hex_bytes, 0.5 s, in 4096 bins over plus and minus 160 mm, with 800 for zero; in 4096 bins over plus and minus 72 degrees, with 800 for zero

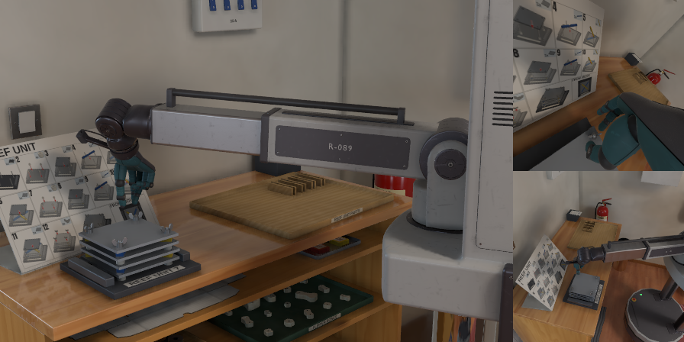R -305 482 1574, -11 99 -8, 31 11 94, 40, tips 15 27 122, 23 95 121, 6 68 123, -9 31 78, -19 32 70. Base. Camera 627, 0 25 97, 100 1 0

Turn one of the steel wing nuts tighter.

76E8A07EB8556AC247901800800800800800800800800800800800800800800800800800800
